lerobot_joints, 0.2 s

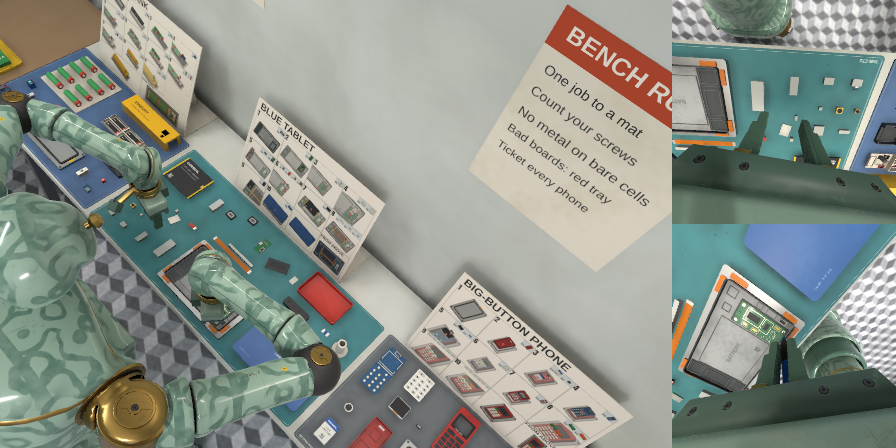R joints 87 30 -97 125 106 -103 -11, 352 -86 72, 0 0 -100, -66 -75 0, 11. L joints 84 52 -89 122 110 -104 92, 406 210 85, 0 0 -100, 18 98 0, 43. Torso joints 297. Base. Camera 57 -499 1282, 48 27 -84, 68 -72 15
{"right_j1.pos": 87.4, "right_j2.pos": 30.1, "right_j3.pos": -97.4, "right_j4.pos": 124.9, "right_j5.pos": 106.0, "right_j6.pos": -102.7, "right_j7.pos": -10.7, "right_grip.pos": 10, "left_j1.pos": 84.0, "left_j2.pos": 52.3, "left_j3.pos": -88.6, "left_j4.pos": 122.1, "left_j5.pos": 109.6, "left_j6.pos": -104.0, "left_j7.pos": 92.4, "left_grip.pos": 39, "t1.pos": 297.0, "forward.pos": 0.0, "left.pos": 0.0, "turn_left.pos": 0.0}

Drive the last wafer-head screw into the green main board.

{"right_j1.pos": 85.1, "right_j2.pos": 30.7, "right_j3.pos": -94.9, "right_j4.pos": 125.1, "right_j5.pos": 106.6, "right_j6.pos": -105.5, "right_j7.pos": -38.9, "right_grip.pos": 0, "left_j1.pos": 84.0, "left_j2.pos": 52.3, "left_j3.pos": -88.6, "left_j4.pos": 122.1, "left_j5.pos": 109.6, "left_j6.pos": -104.0, "left_j7.pos": 92.4, "left_grip.pos": 39, "t1.pos": 297.0, "forward.pos": 0.0, "left.pos": -0.1, "turn_left.pos": 0.0}
